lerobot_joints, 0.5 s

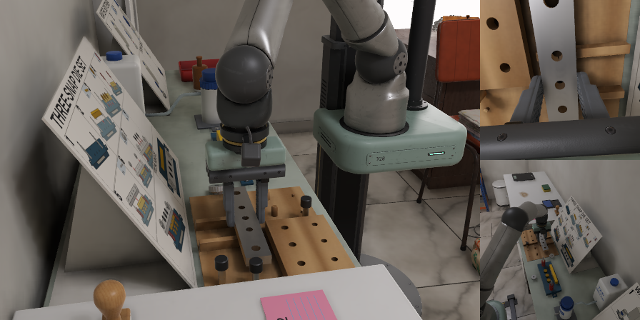R joints 62 40 28 88 -21 57 -28, 458 -396 11, 0 0 -100, 0 -100 0, 36. Torso joints 406. Camera 1103 -512 421, -89 15 -43, 17 98 -1
{"j1.pos": 62.1, "j2.pos": 40.0, "j3.pos": 27.8, "j4.pos": 87.8, "j5.pos": -21.0, "j6.pos": 57.4, "j7.pos": -28.5, "grip.pos": 33, "t1.pos": 406.2}

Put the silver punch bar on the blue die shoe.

{"j1.pos": 64.8, "j2.pos": 33.0, "j3.pos": 29.3, "j4.pos": 87.7, "j5.pos": -17.4, "j6.pos": 63.8, "j7.pos": -31.8, "grip.pos": 0, "t1.pos": 406.2}
